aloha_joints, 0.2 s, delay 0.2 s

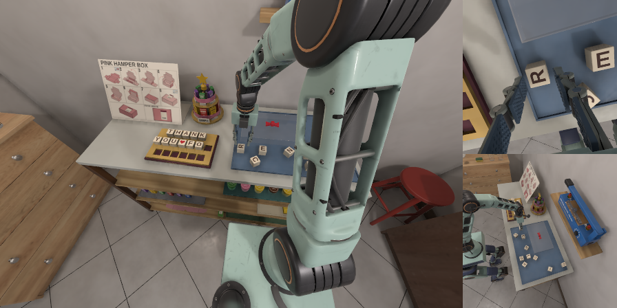R joints -17 24 3 110 -2 46 22, 460 151 898, 0 0 -100, -1 -100 0, 43. Torso joints 304. Base. Camera -7 144 1431, 59 7 -81, 12 -99 0
[-0.289, 0.417, 0.059, 1.914, -0.032, 0.807, 0.376, 0.31, 0.304, 0.000, 0.000, 0.000]

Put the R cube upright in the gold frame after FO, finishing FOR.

[-0.300, 0.427, 0.054, 1.913, -0.041, 0.800, 0.390, 0.31, 0.304, 0.000, 0.000, 0.000]
